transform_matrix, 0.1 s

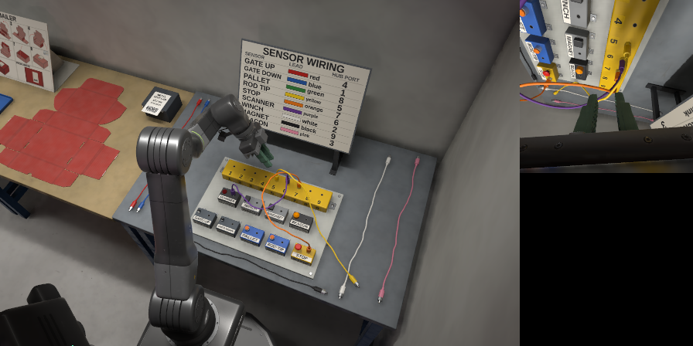R 580 -66 1021, -6 -54 -84, 97 18 -19, 23. Base. Camera -119 -367 2116, 49 24 -84, 34 -94 -6
matrix: -0.250 0.966 -0.061 0.580 0.820 0.177 -0.544 -0.066 -0.515 -0.186 -0.837 1.021; gripper: 0.023
base: 0.000 0.000 0.000

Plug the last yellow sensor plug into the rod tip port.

matrix: -0.572 0.814 -0.097 0.553 0.739 0.461 -0.492 -0.117 -0.356 -0.353 -0.865 1.039
